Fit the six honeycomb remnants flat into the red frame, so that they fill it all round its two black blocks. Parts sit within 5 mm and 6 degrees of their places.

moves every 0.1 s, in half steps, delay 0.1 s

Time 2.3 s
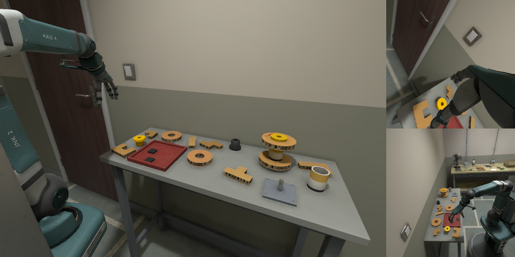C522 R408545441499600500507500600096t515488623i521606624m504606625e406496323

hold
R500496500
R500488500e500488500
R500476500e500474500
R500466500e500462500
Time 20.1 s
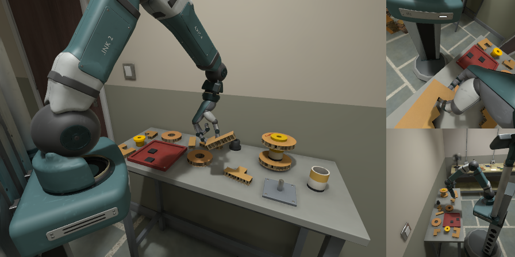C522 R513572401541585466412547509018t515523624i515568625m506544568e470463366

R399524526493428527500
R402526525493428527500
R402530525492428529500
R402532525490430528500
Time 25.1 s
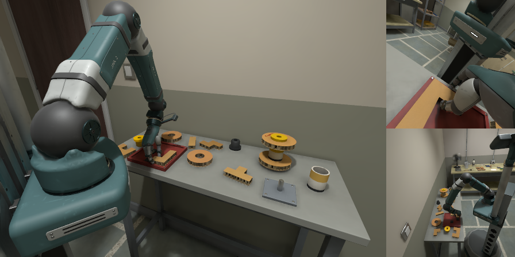C522 R460602415517598490457499410018t515523624i515567625m506544568e451479397

Rt500497500i500504500
Rt500496500i500506500
Rt500494500i500511500m500500502
Rt501496500i500512500
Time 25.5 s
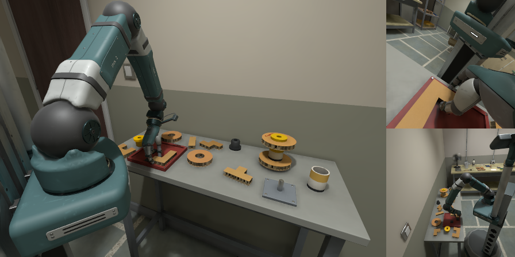C522 R460602415517598490457499410022t514519624i515568625m506544567e451479397

Rt501499500i500511500m500500505
Rm500500505
Ri500499501
R500496500i500496501
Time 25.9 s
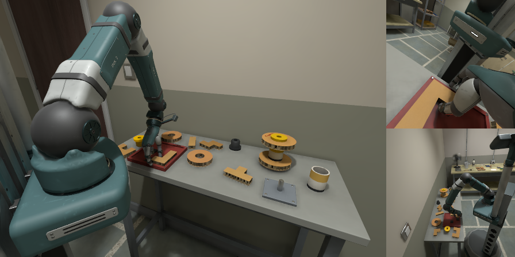C522 R460602415517598490457499410031t515516624i515581625m506544572e451479397

R500484500i500496500m500500501
R501470503502504496500
R506460516509516484500
R510460533518532473500t500494500i500506500
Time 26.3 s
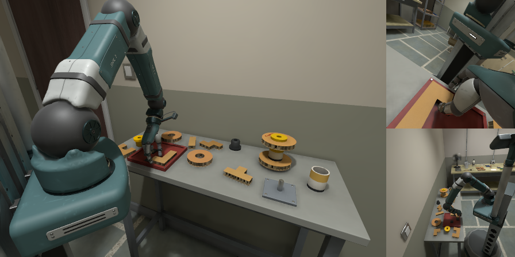C522 R460599415518598491456500410029t515517624i515577625m506544574e450477395

R516470544525544467500t500482500i500518500
R519480547529552467500t500472499i500526499
R521486548531556468500
R521490548532558472500i500512498
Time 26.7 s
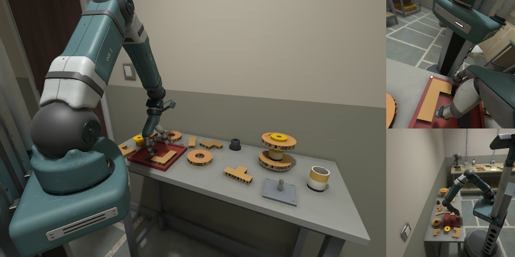C522 R464592424539592498434526429054t515500625i515594626m506544574e449471390

R523494547530558476500
R526496546531560479500
R527498544532562481500
R527498542532562486500
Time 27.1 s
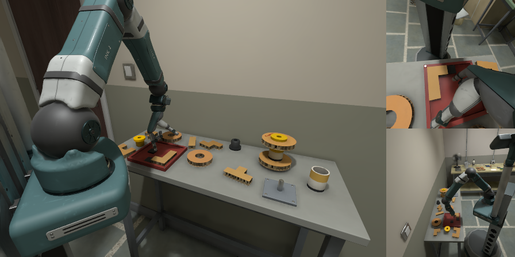C522 R470590434555583497420552471072t515488623i515606624m506544574e450469387

R530498541533562488500
R532500542534562491500
R534502538535562495500
R534502537534562497500
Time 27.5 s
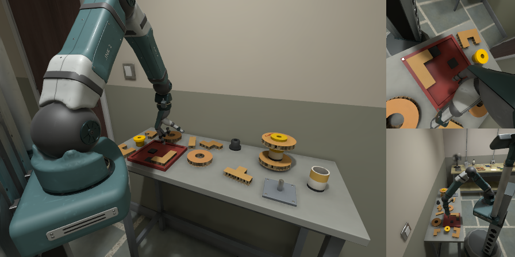C522 R476590443559580489424560523072t515488623i515606624m506544574e452468385

R536502537535562500500
R538504534536560502500
R539506532537560505500
R539508530538560508500
